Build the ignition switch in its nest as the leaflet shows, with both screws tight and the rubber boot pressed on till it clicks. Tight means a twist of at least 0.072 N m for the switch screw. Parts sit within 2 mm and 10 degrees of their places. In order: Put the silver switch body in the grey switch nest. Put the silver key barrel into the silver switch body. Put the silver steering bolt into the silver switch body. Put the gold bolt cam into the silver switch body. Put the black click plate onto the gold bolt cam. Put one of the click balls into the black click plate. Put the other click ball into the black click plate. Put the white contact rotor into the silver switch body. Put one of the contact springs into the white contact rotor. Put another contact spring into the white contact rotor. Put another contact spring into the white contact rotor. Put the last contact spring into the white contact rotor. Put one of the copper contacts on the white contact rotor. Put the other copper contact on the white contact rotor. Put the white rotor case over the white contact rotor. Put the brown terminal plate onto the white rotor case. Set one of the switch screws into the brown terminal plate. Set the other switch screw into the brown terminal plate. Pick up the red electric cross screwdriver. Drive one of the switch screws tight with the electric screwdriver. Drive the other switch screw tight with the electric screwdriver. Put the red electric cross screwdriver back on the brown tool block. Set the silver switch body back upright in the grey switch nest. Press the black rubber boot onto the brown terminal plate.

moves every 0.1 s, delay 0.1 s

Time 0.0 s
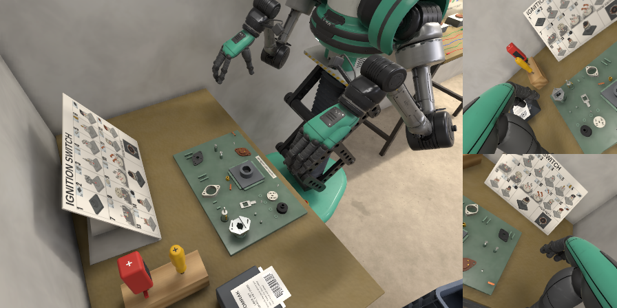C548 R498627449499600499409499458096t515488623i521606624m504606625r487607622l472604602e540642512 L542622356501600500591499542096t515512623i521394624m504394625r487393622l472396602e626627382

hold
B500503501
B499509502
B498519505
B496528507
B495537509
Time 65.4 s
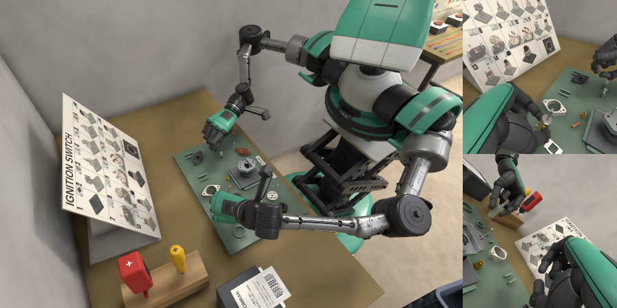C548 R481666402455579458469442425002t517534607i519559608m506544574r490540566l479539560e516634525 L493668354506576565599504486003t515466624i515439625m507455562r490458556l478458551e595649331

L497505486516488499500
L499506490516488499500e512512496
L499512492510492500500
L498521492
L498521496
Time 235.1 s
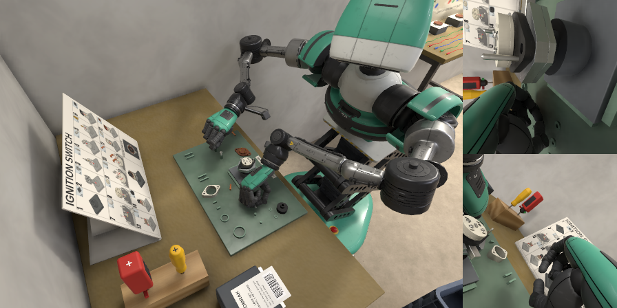C548 R481666402455579458470442424002t517534606i518560608m506543574r491540566l478539559e517644526 L514685359516578440598496520000t518460606i519446608m507457570r490460562l479461556e588621334

Lm500500497r500499498l500499498
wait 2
Lm500499499r500499499l500500499
L502500500
L502499500
L501496500
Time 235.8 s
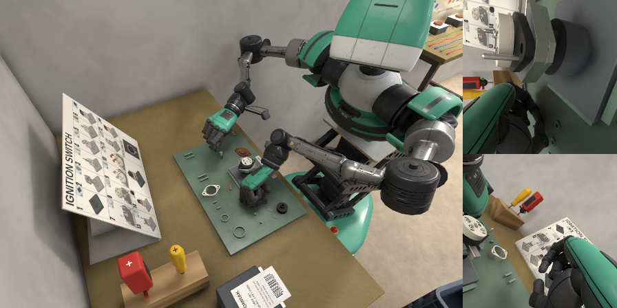C548 R480666402455579458470442424002t517534606i518560608m506543574r491540566l478539559e517644526 L515685359516578440598496520000t518460606i519446609m507456566r490459560l478460554e589621334

L500493500t500498499
L500493500m500500501l501500501
hold
Lr500500501
hold
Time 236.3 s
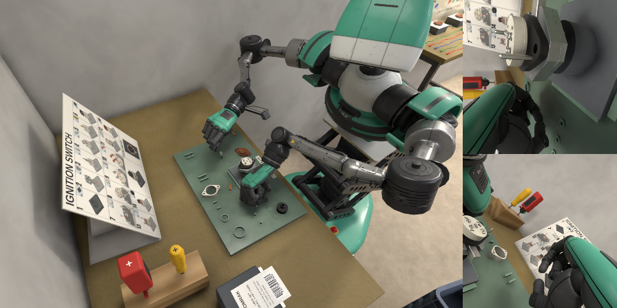C548 R481666402455579458470442424002t517534606i518560608m506543574r491540566l478539559e517644526 L515683359516578440598496520000t518460606i519446609m507456567r490459560l479460554e589620334

hold
L500492501e500493501
L499484503
L498480508503500500500
L497480512506500501500
L497486510512499503500
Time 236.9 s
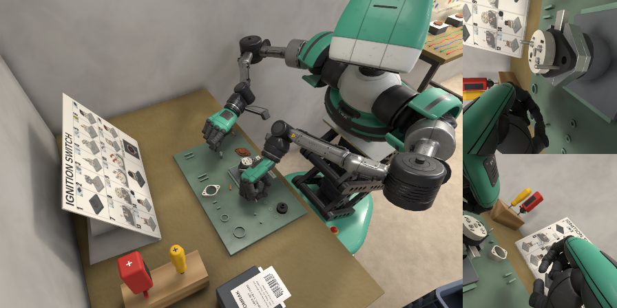C548 R480666402455579458470442424002t517534606i518560608m506543574r491540566l478539559e517645526 L514676362515581443598495520000t517460606i519446609m507456567r490459561l479460554e589617334

L498491506516499504500
L498494506519499504500
L497493510519499505500e514504490
L497492513519499505500m500500501
L497492515519499505500
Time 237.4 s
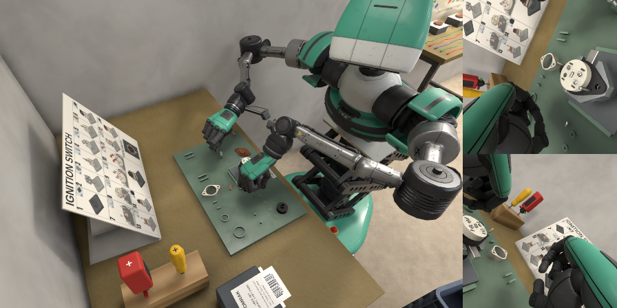C548 R480666402455579458470442424002t517534606i518560608m506543574r491540566l478539559e517645526 L512673367509595470598497520000t517459606i519448608m507456567r490459561l479460554e596619329

L497493514520499504500
L496493513520499505500
L496493513519499505500t500497499r500500499
L496493514519499505500t500498499m500500499
L496492514519499505500
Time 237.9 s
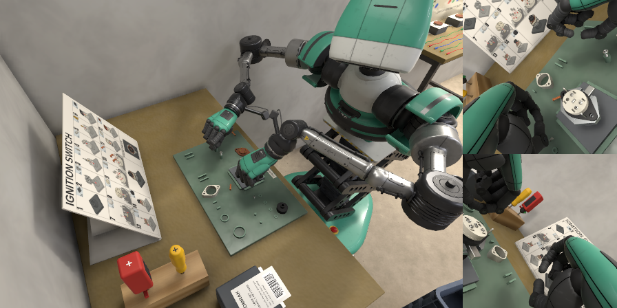C548 R481666402455579458470442424002t517534606i518560608m506543574r491540566l478539559e517645526 L510670375502600500598498521000t517459606i519448608m507456568r490459560l479460554e600623326

L496492513519499505500m499500500e511508494
L497493513519499505500m500500501r500500501e512508494
L497494514519499505500e510510495
L497494514519499505500e509512496
L497495512518499505500
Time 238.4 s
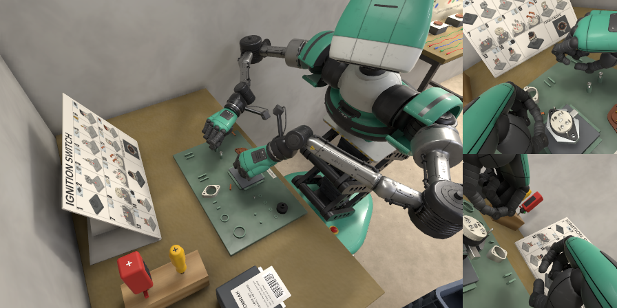C548 R481666402455579458470442424002t517534606i518560608m506543574r491540566l478539559e517645526 L508666384493593535598499522000t517459606i519448608m507456568r490459561l479460555e606629323

L497496509514499504500
L499498506511500503500
L499502504507500502500
L499505503
L500505503
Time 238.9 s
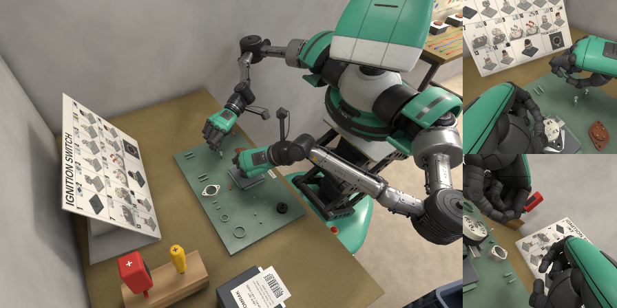C548 R481666402455579458470442424002t517534606i518560608m506543574r491540566l478539559e517644526 L506666387488586550597500523000t517459606i519448608m507456568r490459561l479460555e608633322

hold
L500500500
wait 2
L501498499499500500500t500500499i500501499l500500501
L501497497497500499500t500502500i499498500m500500502r500500502l500500502
L502499493493501498500t500505500i499495500m500501504l500501504
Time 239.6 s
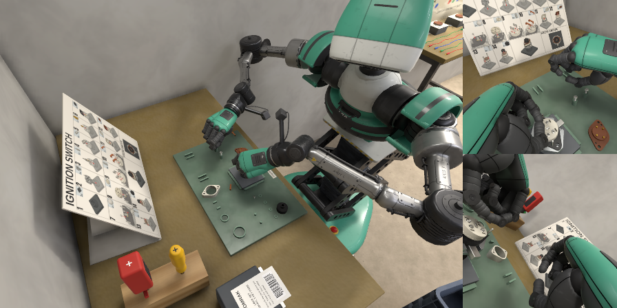C548 R480666402455579458470442424002t517534606i518560608m506543574r491540566l478539559e517644526 L507666387489586549597500523000t517460606i519447608m507456569r490459561l479460555e608633322

L503502491489501498500i499494500m500501504r500500502l500501504
L505505487485501497500m499501503r500500502l500501503
L506506486483502496500m499500502
L506507485482502496500m500499502r500500502e494487503
L505508485482502496500
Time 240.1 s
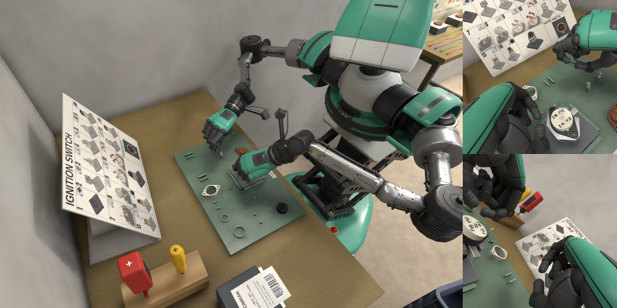C548 R481666402455579458470442424002t517534606i518560608m506543574r491540566l478539559e517644526 L509669380495596526598500520000t517464606i518441608m506457574r490459565l479461560e606629323

L505508484481501496500r500501501
L505508485481501496500
L505507486481502497500
L505508487482502497500
L505510489486501497500
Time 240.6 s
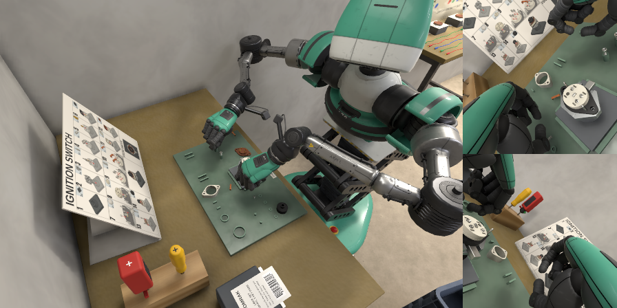C548 R481666402455579458470442424002t517534606i518560608m506543574r491540566l478539559e517644526 L512673371501600494598500518001t517464606i518441608m507456574r490460566l479461560e603625324

L504514491490501498500
L503518494
L501517498e499503500
L500511500
hold
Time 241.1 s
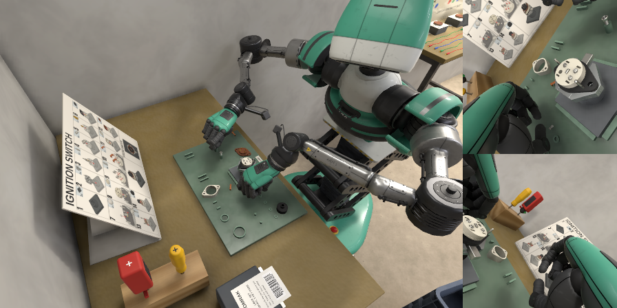C548 R481666402455579458470442424002t517534606i518560608m506543574r491540566l478539559e517645526 L513680368502599486599500517001t517464606i518441608m507456574r490460566l479461560e602626325

hold
hold
hold
L501500499502499500500
L501501499505497500500
L501502499508495501500
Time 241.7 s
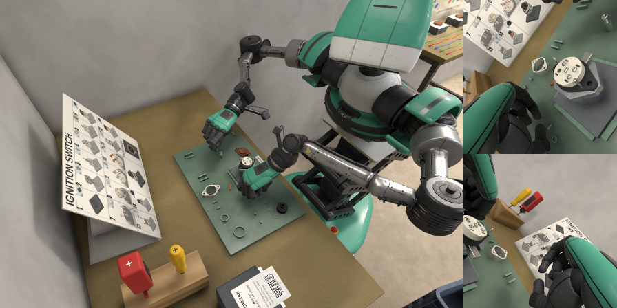C548 R480666402455579458470442424002t517534606i518560608m506543574r491540566l478539559e517645526 L513681368503599489598500518001t517464606i518441608m507456574r490460566l479461560e603626324

L500502499511493502500
L501502498514491502500
L501503497516491503500
L501504497516490504500
L502504497516490504500
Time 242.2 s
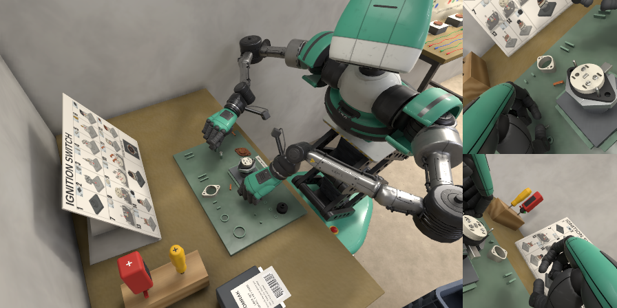C548 R481666402455579458470442424002t517534606i518560608m506543574r491540566l478539559e517645526 L513683368498599512595498532001t517464606i518441608m507456574r490460566l479461560e609631322

L502503498515491504500
L502502499513492504500
L501504500509495503500
L501505499506497502500
L500504499
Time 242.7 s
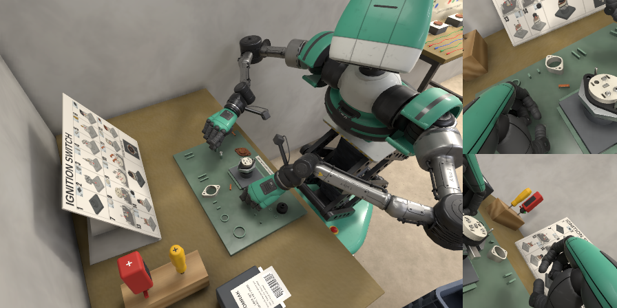C548 R481666402455579458470442424002t517534606i518560608m506543574r491540566l478539559e517645526 L513685368490595531590496542001t517464606i518441608m507456574r490460566l479461560e615635320

L500501500501499501500
hold
hold
hold
L500502500
L500504500
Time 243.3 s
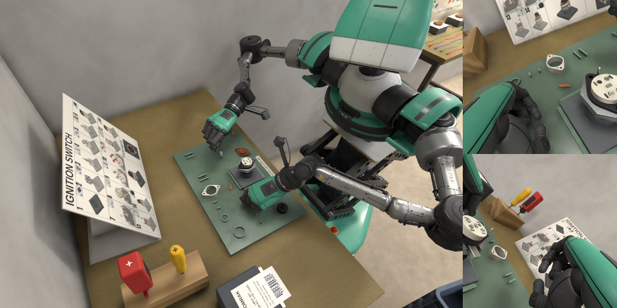C548 R481666402455579458470442424002t517534606i518560608m506543574r491540566l478539559e517645526 L513685368489594532590496543001t517464606i518441608m507456574r490460566l479461560e615636320

L500504500
L500503500
L500502500
L501502500
hold
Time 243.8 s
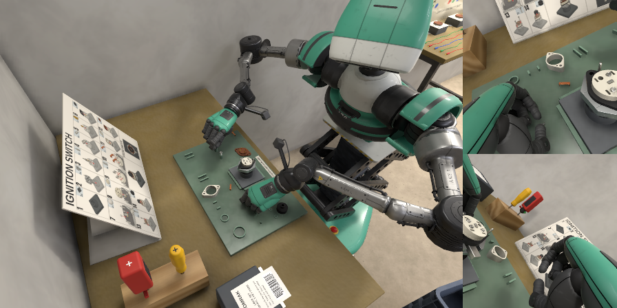C548 R481666402455579458470442424002t517534606i518560608m506543574r491540566l478539559e517645526 L513687368489594531590496543001t517464606i518441608m507456574r490460566l479461560e615636320

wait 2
Lt500499499i500502499m500500498r500500499l500500498
Lm500500497r500500497
Lm500500497l501500497
Li500501500m500500497r500500497
Lt500499500m500500497r499499498l500499498
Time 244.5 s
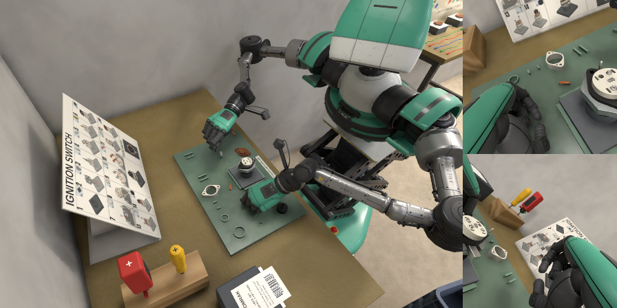C548 R481666402455579458470442424002t517534606i518560608m506543574r491540566l478539559e517645526 L513687368489594531590496543000t517463605i519443607m507456571r491460562l479461557e615636320

Lt500497501i500504501m500500504r500500504l500500503
hold
Lt500497501i500504501
Lt500497501i500504500
Lt500501499i500501499
